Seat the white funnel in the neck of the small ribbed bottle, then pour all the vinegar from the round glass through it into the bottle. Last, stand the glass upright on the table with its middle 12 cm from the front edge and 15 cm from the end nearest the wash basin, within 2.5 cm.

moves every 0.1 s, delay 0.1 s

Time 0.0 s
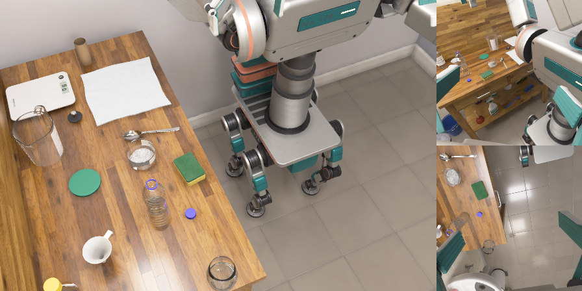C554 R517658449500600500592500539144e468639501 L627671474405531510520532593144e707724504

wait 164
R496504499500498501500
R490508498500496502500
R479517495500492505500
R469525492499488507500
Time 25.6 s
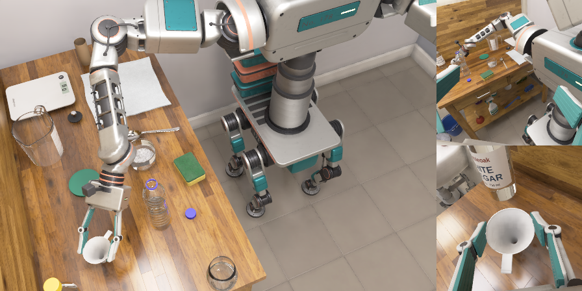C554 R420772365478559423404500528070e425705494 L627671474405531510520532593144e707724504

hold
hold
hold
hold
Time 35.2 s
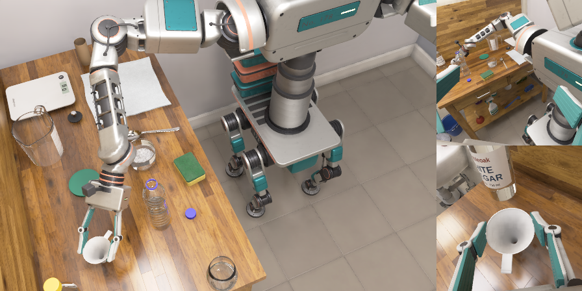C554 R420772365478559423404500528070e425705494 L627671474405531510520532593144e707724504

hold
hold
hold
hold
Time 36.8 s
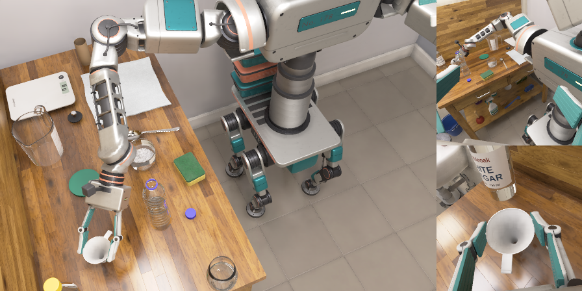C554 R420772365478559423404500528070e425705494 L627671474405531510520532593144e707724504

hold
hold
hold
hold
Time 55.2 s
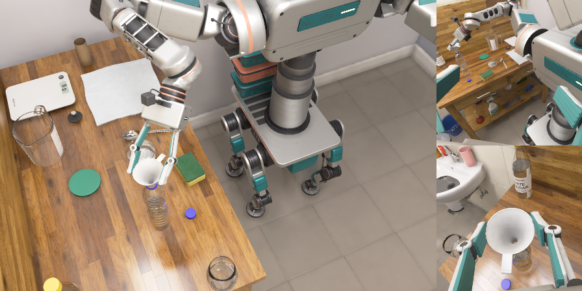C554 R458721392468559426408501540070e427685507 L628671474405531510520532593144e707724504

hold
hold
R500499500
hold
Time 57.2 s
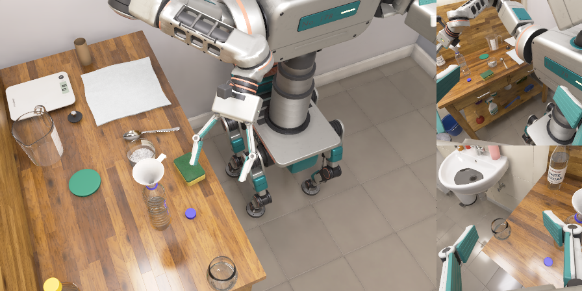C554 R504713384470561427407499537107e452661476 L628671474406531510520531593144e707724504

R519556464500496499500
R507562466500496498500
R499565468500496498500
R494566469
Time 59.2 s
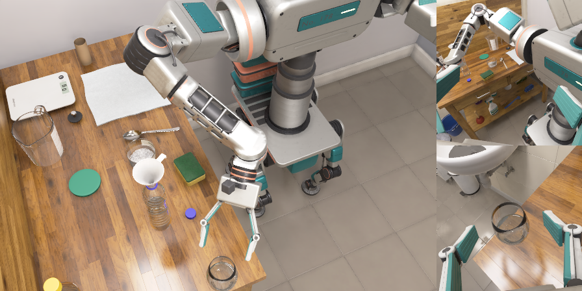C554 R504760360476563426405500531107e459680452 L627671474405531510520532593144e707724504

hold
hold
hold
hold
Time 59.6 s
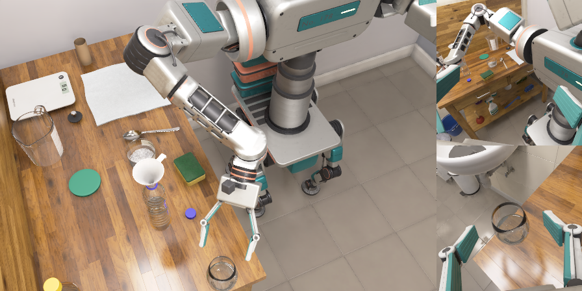C554 R504760360476563426405500531107e459680452 L627671474405531510520532593144e707724504

hold
hold
hold
hold
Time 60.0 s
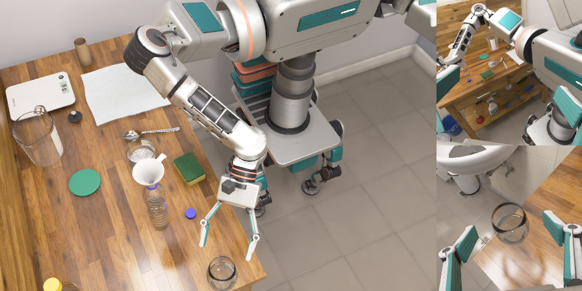C554 R504760360476563426405500531107e459680452 L627671474405531510520532593144e707724504

hold
hold
R500501500
R500504498
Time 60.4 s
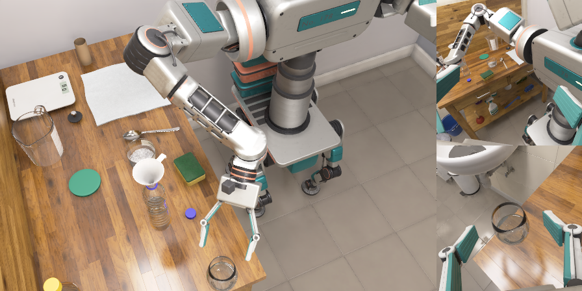C554 R504760360476563426405500531107e459680452 L627671474405531510520532593144e707724504

R499509496500500500492
R498518491
R497528487
R496537483
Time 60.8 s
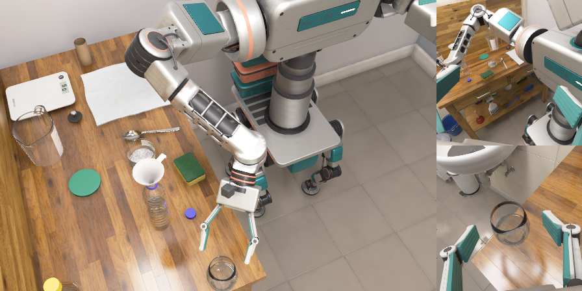C554 R504765357476563426405500531099e460683449 L627671474406531510520532593144e707724504

R495542481
R495539482
R495532485
R497523490
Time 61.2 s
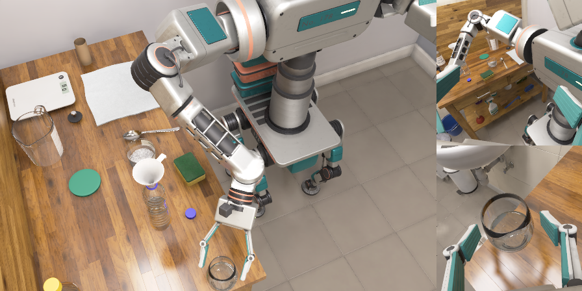C554 R502777351476563426405500531099e464689444 L627671474406531510520532593144e707724504

R498516493e506506494
R499509496e506501496
Re504499498
hold
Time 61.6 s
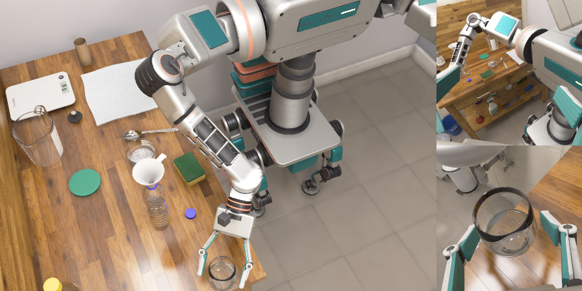C554 R501782350476563426405500531099e465690442 L628671474405531510520532593144e707724504

R499500500500500500470
hold
hold
hold
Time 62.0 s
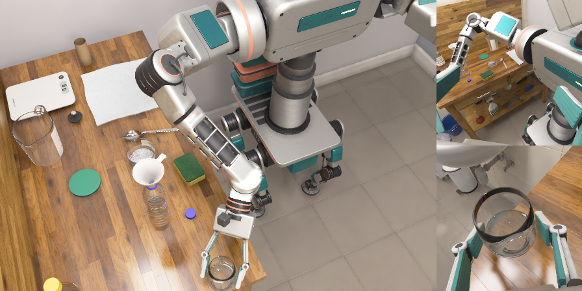C554 R501781350476563426405500531080e465690442 L628671474405531510520532593144e707724504

hold
hold
hold
hold
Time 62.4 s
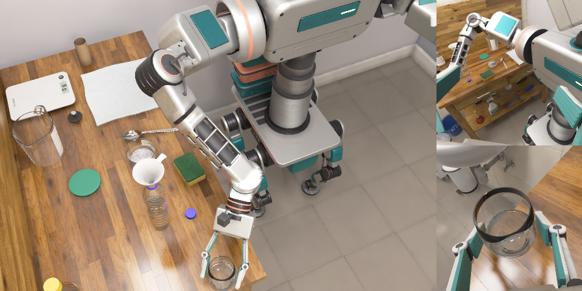C554 R501781350476563426405500531080e465690442 L628671474405531510520532593144e707724504

hold
hold
hold
hold
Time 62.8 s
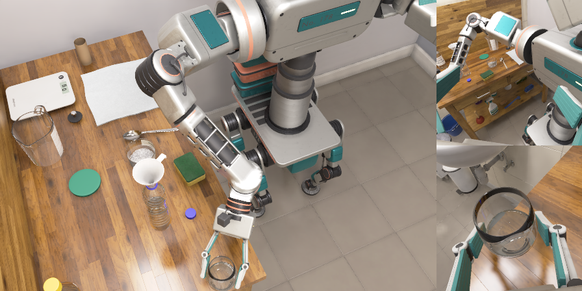C554 R501781350476563426405500531080e465690442 L628671474405531510520532593144e707724504

hold
hold
hold
hold
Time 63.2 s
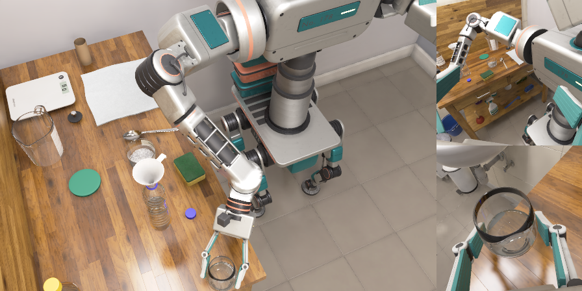C554 R501781350476563426405500531080e465690442 L628671474405531510520532593144e707724504

hold
hold
hold
hold
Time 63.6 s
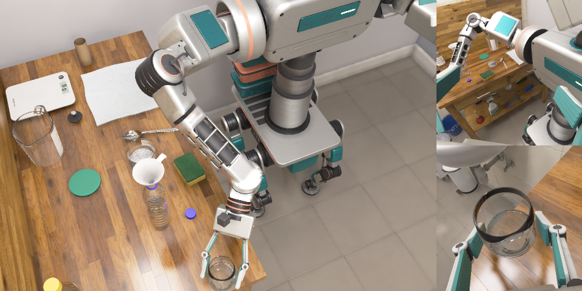C554 R501781350476563426405500531080e465690442 L628671474405531510520532593144e707724504

hold
hold
hold
hold
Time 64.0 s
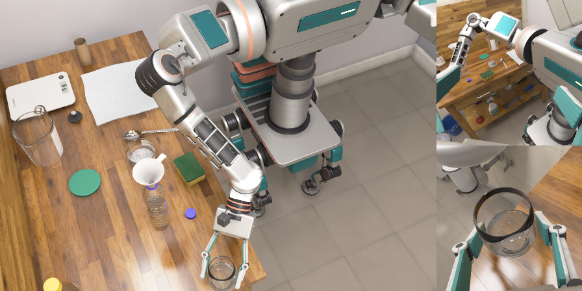C554 R501781350476563426405500531080e465690442 L628671474405531510520532593144e707724504

hold
hold
hold
hold
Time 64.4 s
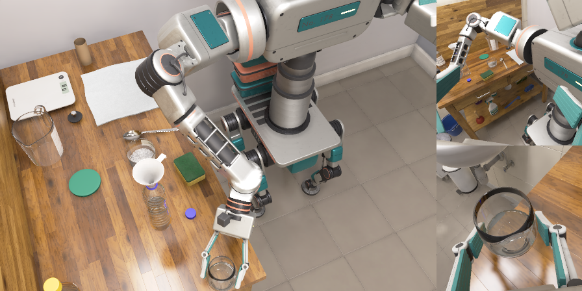C554 R501781350476563426405500531080e465690442 L628671474405531510520532593144e707724504

hold
hold
hold
hold
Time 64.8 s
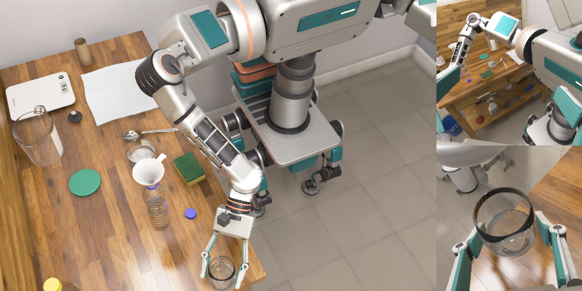C554 R501781350476563426405500531080e465690442 L628671474405531510520532593144e707724504

hold
hold
hold
hold
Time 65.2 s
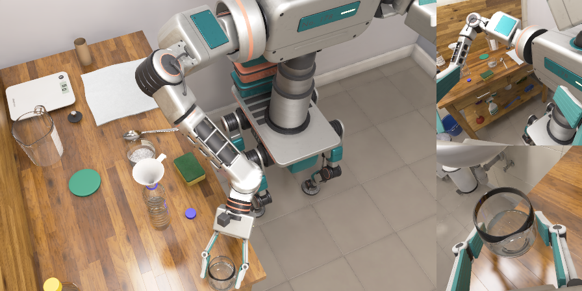C554 R501781350476563426405500531080e465690442 L628671474405531510520532593144e707724504

hold
hold
hold
hold
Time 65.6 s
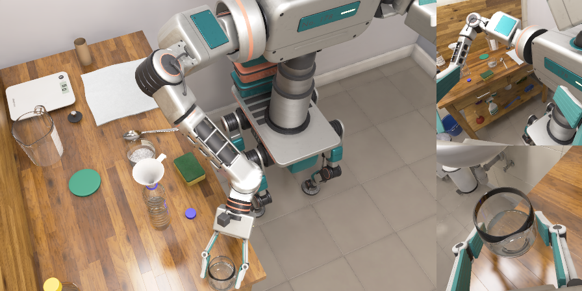C554 R501781350476563426405500531080e465690442 L628671474405531510520532593144e707724504

hold
hold
hold
hold
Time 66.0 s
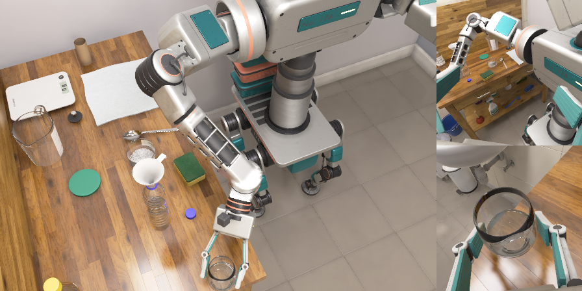C554 R501781350476563426405500531080e465690442 L628671474405531510520532593144e707724504

hold
hold
hold
hold
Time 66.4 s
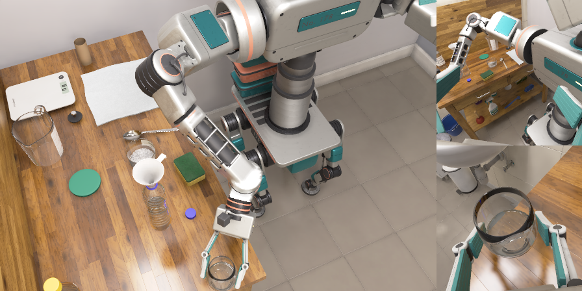C554 R501781350476563426405500531080e465690442 L628671474405531510520532593144e707724504

hold
hold
hold
hold
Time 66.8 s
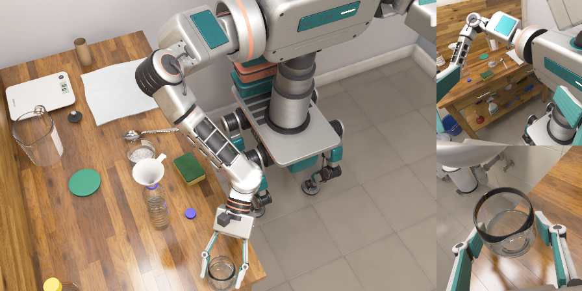C554 R501781350476563426405500531080e465690442 L628671474405531510520532593144e707724504

hold
hold
hold
hold
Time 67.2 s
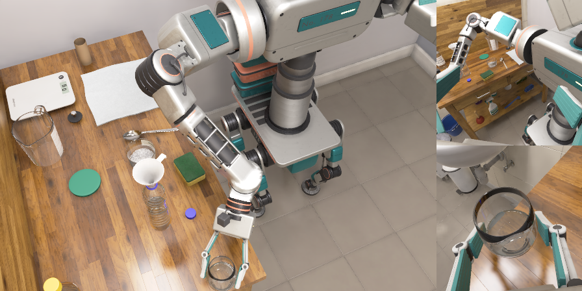C554 R501781350476563426405500531080e465690442 L628671474405531510520532593144e707724504

hold
hold
hold
hold
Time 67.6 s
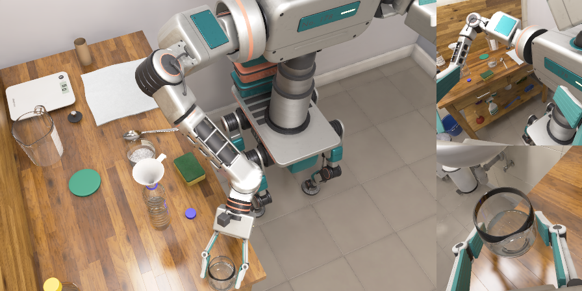C554 R501781350476563426405500531080e465690442 L628671474405531510520532593144e707724504

hold
hold
hold
hold
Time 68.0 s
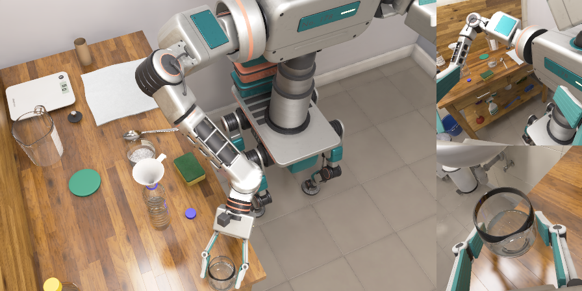C554 R501781350476563426405500531080e465690442 L628671474405531510520532593144e707724504

hold
hold
hold
hold
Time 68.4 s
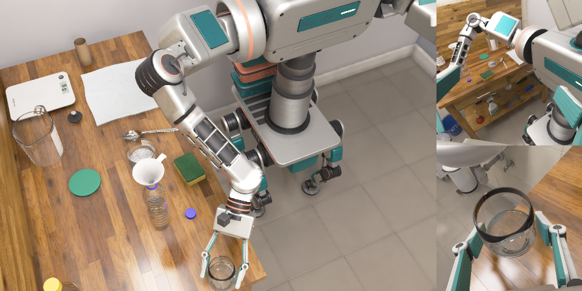C554 R501781350476563426405500531080e465690442 L628671474405531510520532593144e707724504

hold
hold
hold
hold
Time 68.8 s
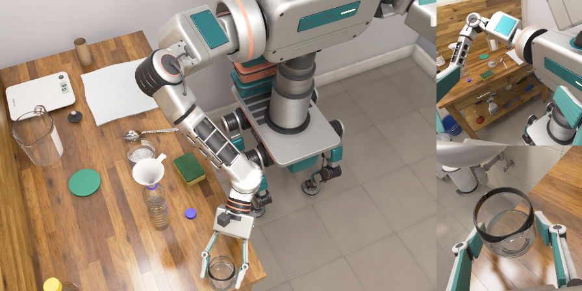C554 R501781350476563426405500531080e465690442 L628671474405531510520532593144e707724504

hold
hold
hold
hold
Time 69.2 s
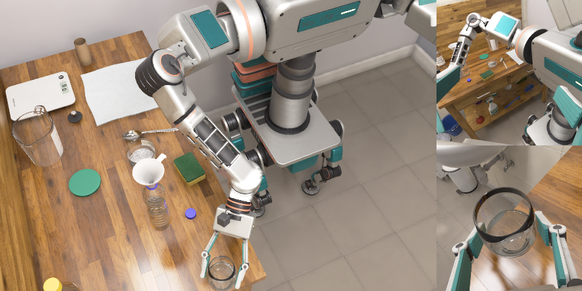C554 R501781350476563426405500531080e465690442 L627671474405531510520532593144e707724504

hold
hold
hold
hold
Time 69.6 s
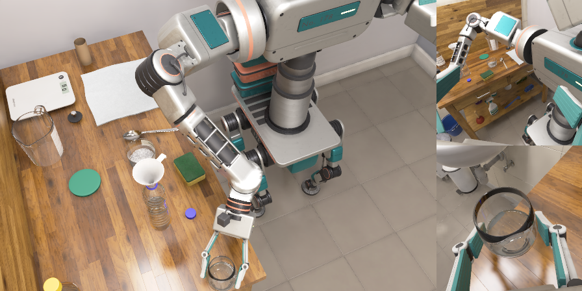C554 R501781350476563426405500531080e465690442 L627671474405531510520532593144e707724504

hold
hold
hold
hold
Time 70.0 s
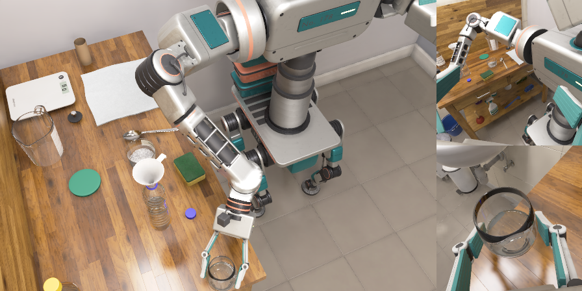C554 R501781350476563426405500531080e465690442 L627671474405531510520532593144e707724504

hold
hold
hold
hold
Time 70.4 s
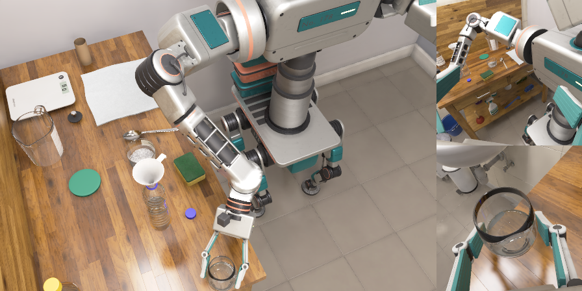C554 R501781350476563426405500531080e465690442 L627671474405531510520532593144e707724504

hold
hold
hold
hold
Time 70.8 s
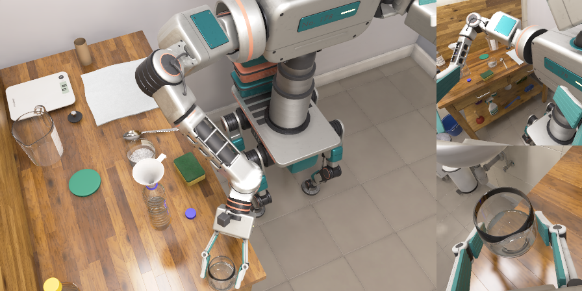C554 R501781350476563426405500531080e465690442 L627671474405531510520532593144e707724504

hold
hold
hold
hold
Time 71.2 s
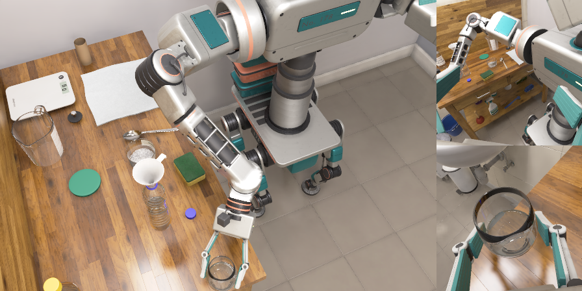C554 R501781350476563426405500531080e465690442 L627671474405531510520532593144e707724504

hold
hold
hold
hold
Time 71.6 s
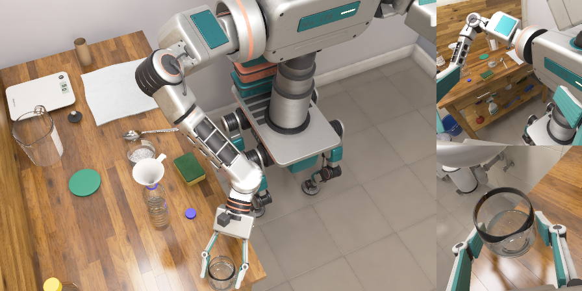C554 R501781350476563426405500531080e465690442 L627671474405531510520532593144e707724504

R500495500
R500488501
R500473502
R499459504
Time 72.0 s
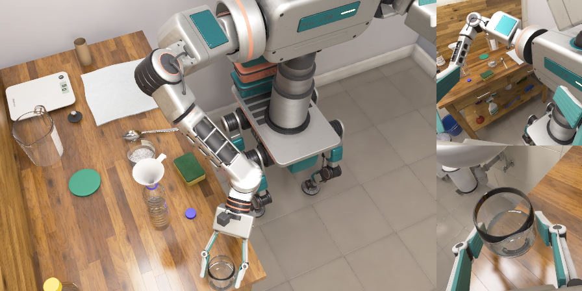C554 R501779350476563426405500531080e464689443 L627671474405531510520531593144e707724503

R497445510500504500500
R494439516500508500500
R492435522500511500500
R490435527500514500500
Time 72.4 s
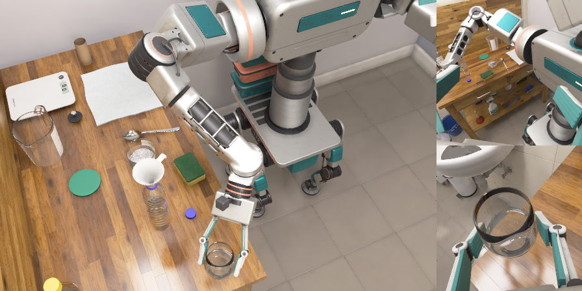C554 R500760354472563428407500536080e461680450 L627671474405531510520532593144e707724503

R489436531500515500500
R488438532500516498500
R487445529501515493500
R485453526501513486500
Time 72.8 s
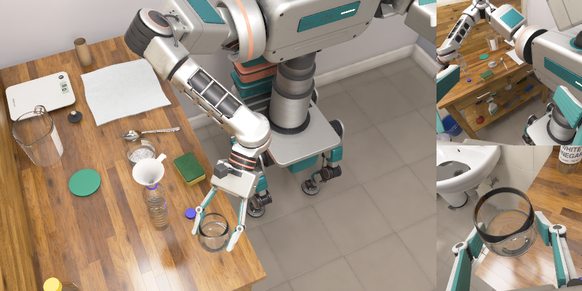C554 R496740364462564433414503551080e460669459 L628671474405531510520532593144e707724503

R484461522502511481500
R484467519502509478500
R486471518502507477500
R487473517502506477500
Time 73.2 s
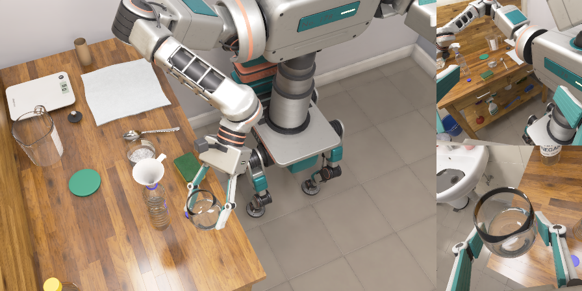C554 R491729371471573438423521560080e448672469 L627671474405531510520532593144e707725504

R487475517502505477500
R486477518502504476500
R486478519502502476500
R486479520501501476500e470556515
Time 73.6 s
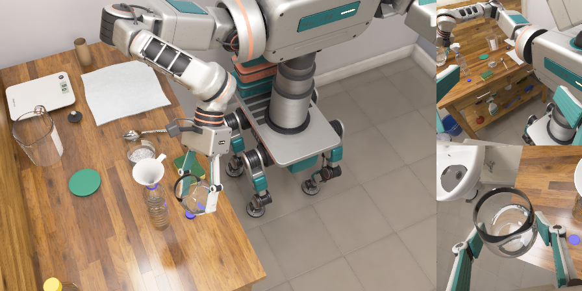C554 R486721377490580440434539564080e437685477 L628671474405531510520532593144e707725504

R486479521501501477500e475570506
R487480523501501478500e486588488
R488482525501500480500e501595475 Le500499500
R486485528501500482500e508584477
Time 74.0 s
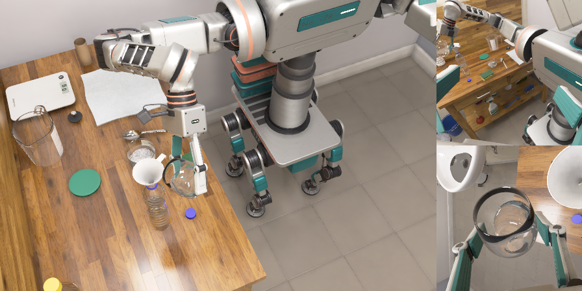C554 R482714384510579440446555564080e431711475 L627671474405531510520532593144e707724504

R487488527501500487500e510557483
R490490525501501492500e506531493
R494495516
R497497508
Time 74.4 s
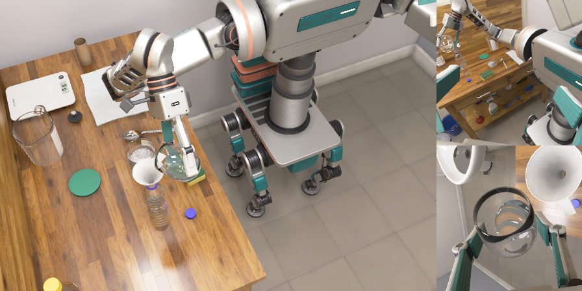C554 R479711392520578440453561564080e433727471 L627671474405531510520532593144e707724504

hold
hold
hold
hold
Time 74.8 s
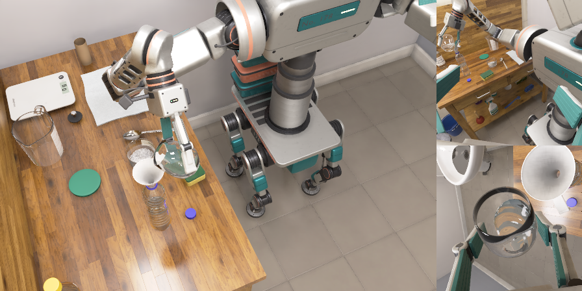C554 R479711392519578441453561564080e433726471 L627671474405531510520532593144e707724504

hold
hold
hold
hold
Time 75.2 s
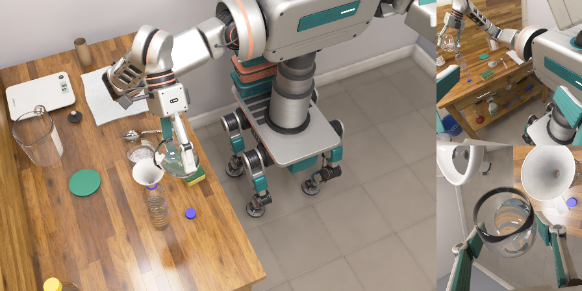C554 R479711392519578440453561564080e433726471 L627671474405531510520532593144e707724504

hold
hold
hold
hold
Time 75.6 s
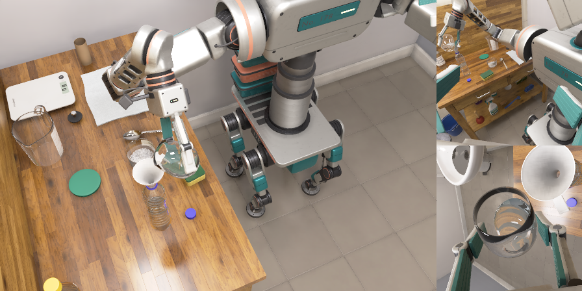C554 R479711392519578440453561564080e433726471 L627671474405531510520532593144e707724504

hold
hold
hold
hold
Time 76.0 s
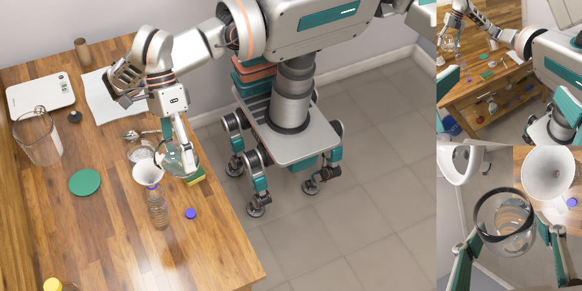C554 R479711392519578440453561564080e433726471 L627671474405531510520532593144e707724504

hold
hold
hold
hold
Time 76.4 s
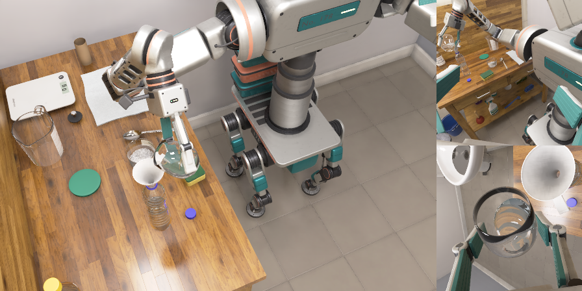C554 R479711392519578440453561564080e433726471 L627671474405531510520532593144e707724504

hold
hold
hold
hold
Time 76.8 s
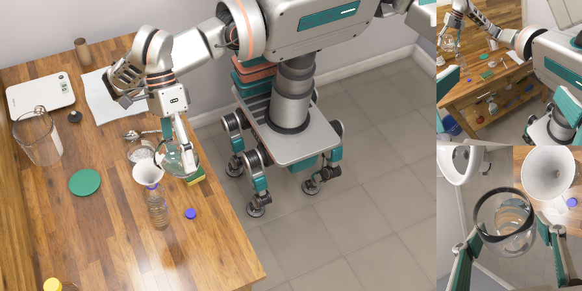C554 R479711392519578440453561564080e433726471 L627671474405531510520532593144e707724504

hold
hold
hold
hold
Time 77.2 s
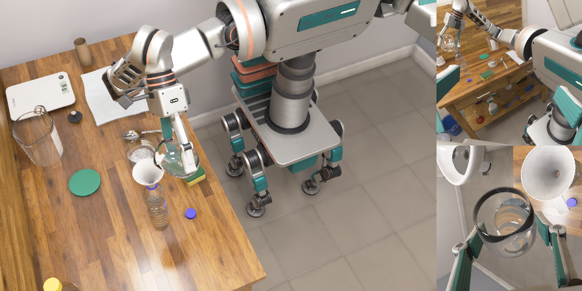C554 R479711392519578440453561564080e433726471 L627671474405531510520532593144e707724504

hold
hold
hold
hold
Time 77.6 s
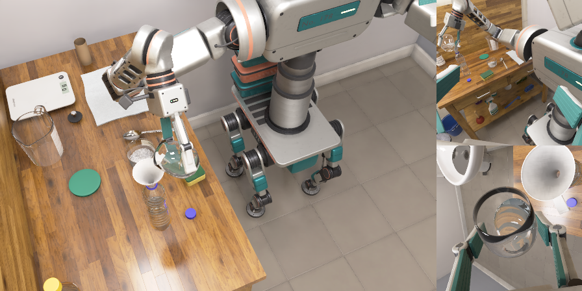C554 R479711392519578440453561564080e433726471 L627671474405531510520532593144e707724504

hold
hold
hold
hold
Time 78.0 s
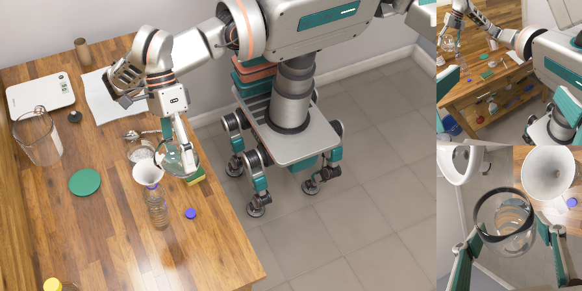C554 R479711392519578440453561564080e433726471 L627671474405531510520532593144e707724504

hold
hold
hold
hold
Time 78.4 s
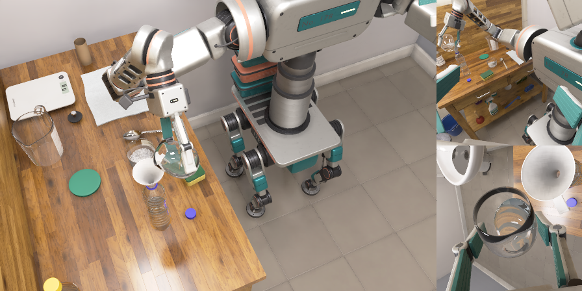C554 R479711392519578440453561564080e433726471 L627671474405531510520532593144e707724504

hold
hold
hold
hold
